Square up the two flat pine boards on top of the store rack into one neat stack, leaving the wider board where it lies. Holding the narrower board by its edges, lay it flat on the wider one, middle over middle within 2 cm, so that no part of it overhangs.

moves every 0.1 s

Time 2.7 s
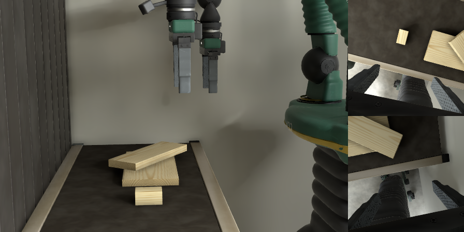C509 R527541670500600500490500600110e601446671 L506528566500600500490500600110e584453570

R501499500 L502499500
R496500496500497500500
R488502490500492500500 L501498500
R477505483500487500500
R468509478500484500500
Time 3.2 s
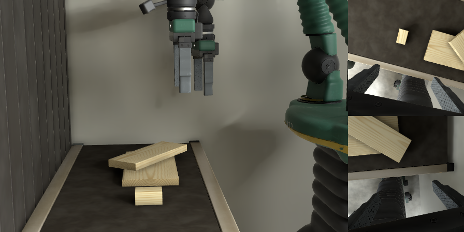C509 R520543665500600500477500597110e595447669 L506528566500600500490500600110e584454570

R464512475500481500500
R464514474500480501500
R465516474500480501500
R466518475500481501500
R467520476499481501500
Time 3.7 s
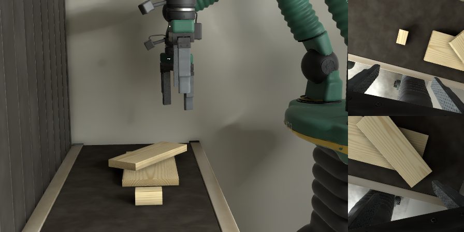C509 R501552652501600501445500583110e575454663 L506528566500600500490500600110e584453570

R468523477499481501500
R469526478499480501500
R470529479500480501500
R475529483500482501500
R481528486499485501500
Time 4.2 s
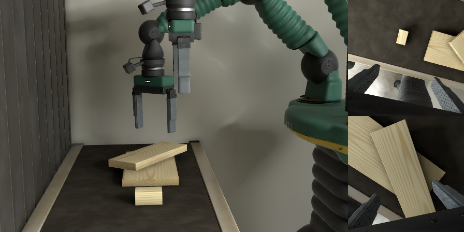C509 R486567641502600500420501560110e557467658 L506528566500600500490500600110e584453570

R488523491499489502500
R494517495500493502500
R498509498
hold
hold
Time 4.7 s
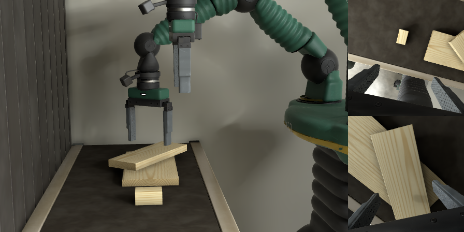C509 R483574639500600500415500553110e552473657 L506528566500600500490500600110e585453570

R501498501
hold
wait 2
R502497501
hold
hold
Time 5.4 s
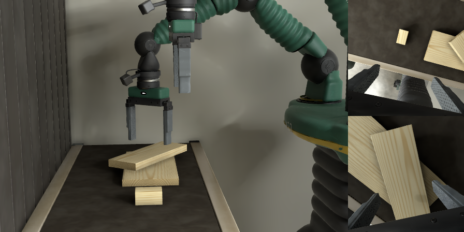C509 R483574639500600500415500553110e552472657 L506528566500600500490500600110e584453570

hold
R502508500500499500500
R502517500
R502520500500499499500
R501518500
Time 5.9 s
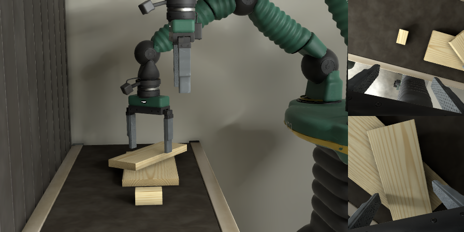C509 R483579639501600500415500552110e550475657 L506528566500600500490500600110e584453570

R501513500
R502508500
hold
hold
hold
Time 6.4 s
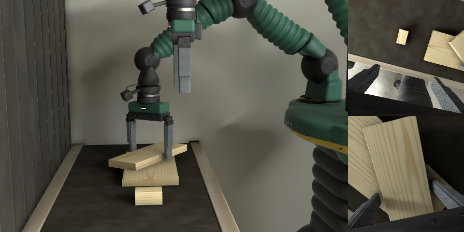C509 R483584639501600500414501552110e549477656 L506528566500600500490500600110e585453570

R501499501499500501467
hold
R501498500500500500500
hold
hold
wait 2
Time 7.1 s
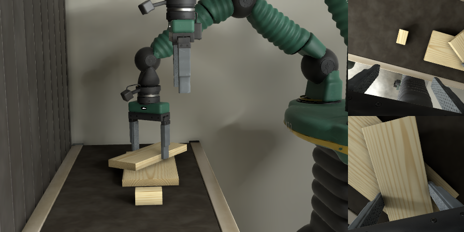C509 R483584639500600500414500552089e549476656 L506528566500600500490500600110e584453570

hold
R502492499
R502485497500498500500
R502481493500492500500
R502482489500486500500
R502486484500482500500
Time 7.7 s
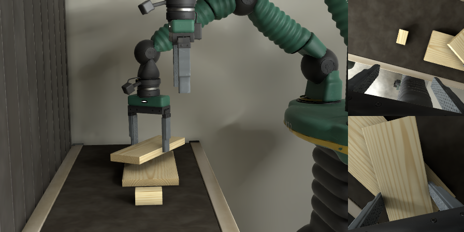C509 R483578636501600500409501542089e550474656 L506528566500600500490500600110e585453570

R502490482500481500500
R502496480500481500500
R502501481500481501500
R503505483500481501500
R503508487500483500500
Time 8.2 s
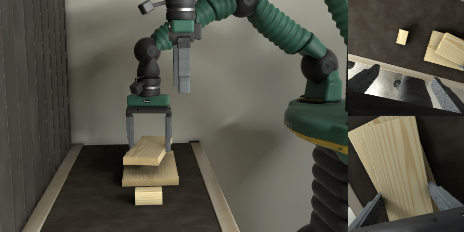C509 R484578626500600501400500508089e550476654 L506528566500600500490500600110e585453570

R502508492499487500500
R501506497499492501500
R501502500500496501500
hold
hold
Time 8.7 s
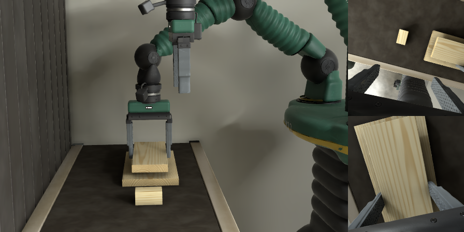C509 R484581624500600500400500494089e548478653 L506528566500600500490500600110e585453570

hold
R502503501500500499500
R502507501
R502507501
R502503501
R502501501
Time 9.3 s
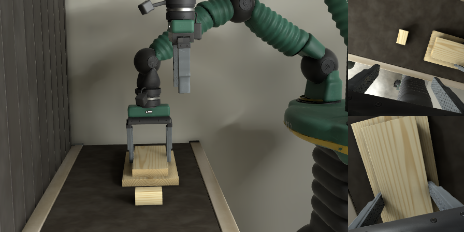C509 R484584624501600500400501494089e547479653 L506528566500600500490500600110e585453570

hold
R502499500
hold
hold
R501500501500500500521
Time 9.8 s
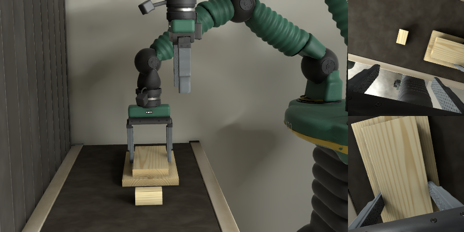C509 R484584624500600500400500494090e547480653 L506528566500600500490500600110e584453570

hold
hold
R501498500
R502492500
R503482501
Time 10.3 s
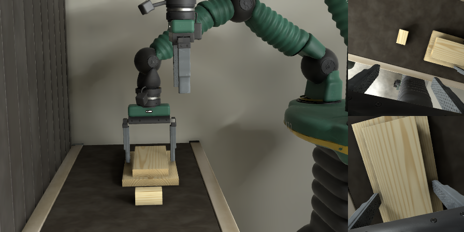C509 R484583624500600500400500494110e548479653 L506528566500600500490500600110e585453570

R505470502
R508460503
R513455505
R518455507
R523457509
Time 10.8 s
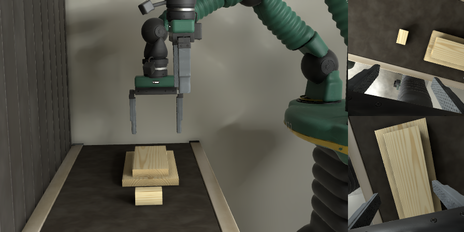C509 R490562626500600500400500494110e556468656 L506528566500600500490500600110e584453570

R528460511
R527467510
R523475508
R516484506
hold
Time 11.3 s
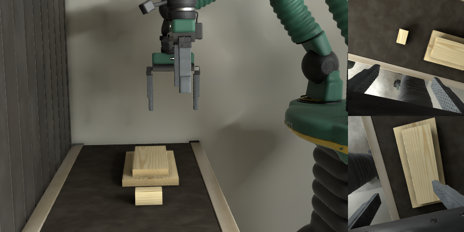C509 R500549630500600500400500494110e569458660 L506528566500600500490500600110e584453570

hold
hold
R501499501 L501499500
hold
hold
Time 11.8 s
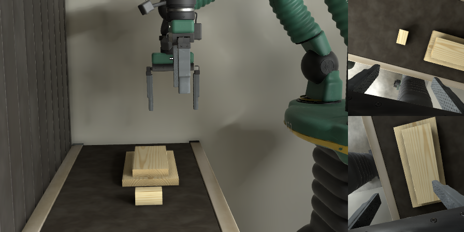C509 R500549630500600500400500494110e569458661 L506528566500600500490500600110e584453570

hold
hold
hold
hold
hold
hold
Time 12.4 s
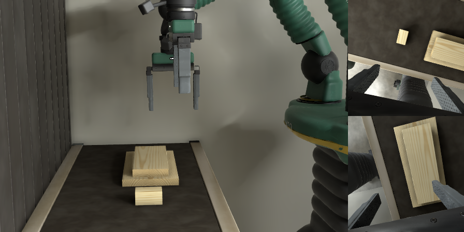C509 R500549630500600500400500494110e569458661 L506528566500600500490500600110e584453570

hold
hold
hold
hold
hold
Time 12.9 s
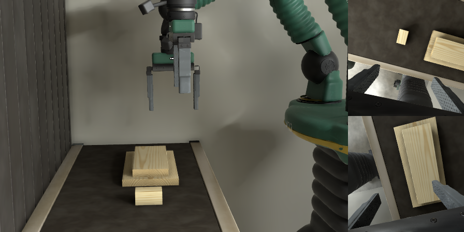C509 R500549630500600500400500494110e569458661 L506528566500600500490500600110e584453570

done
